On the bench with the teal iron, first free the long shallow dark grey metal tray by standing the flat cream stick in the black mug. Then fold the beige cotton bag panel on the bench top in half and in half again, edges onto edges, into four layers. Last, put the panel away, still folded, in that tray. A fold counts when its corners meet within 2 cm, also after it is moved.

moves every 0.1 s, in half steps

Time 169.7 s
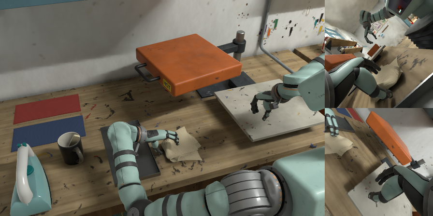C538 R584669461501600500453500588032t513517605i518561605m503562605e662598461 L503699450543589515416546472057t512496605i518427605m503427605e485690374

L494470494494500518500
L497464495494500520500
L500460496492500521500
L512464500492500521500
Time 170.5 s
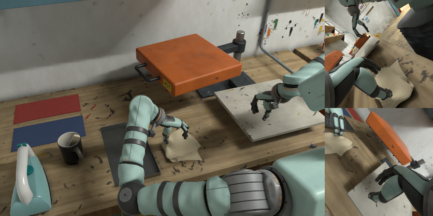C538 R584669461501600500453500588032t513517605i518561605m503562605e662598461 L511689452508600503406509468056t513495604i518427605m503427605e479677379

L552494508495500519500
L533496503497500511500
L514496501
hold
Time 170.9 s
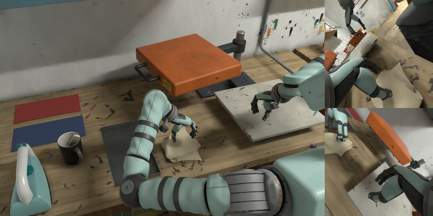C538 R584669461501600500453500588032t513517605i518561605m503562605e662598461 L517689453501600501405501468056t513495604i518427605m503427605e480675383

L501498497
hold
hold
L503498501
L503514505
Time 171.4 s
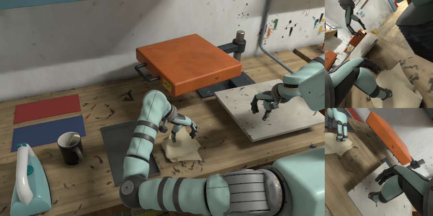C538 R584669461501600500453500588032t513517605i518561605m503562605e662598461 L517689453502600501405502468056t513495604i518427605m503427605e480675383

L502530511498502501500
L502540511
L502540508
L502534503
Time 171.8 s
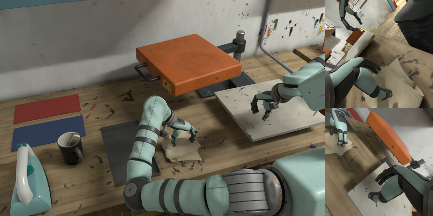C538 R584669461501600500453500588032t513517605i518561605m503562605e662598461 L517697455501600500405501469056t513495604i518427605m503427605e482680384

L503526501
L503518498
L505514497
L521506499e511516507
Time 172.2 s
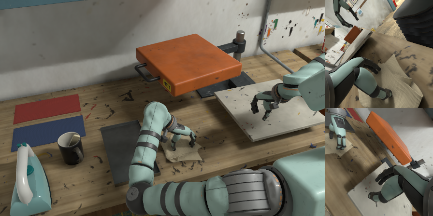C538 R584669461501600500453500588032t513517605i518561605m503562605e662598461 L517703455501600500405501469056t513495604i518427605m503427605e484684383

L537498499
L544498499
L547498500t500499500m500498500
L547498500
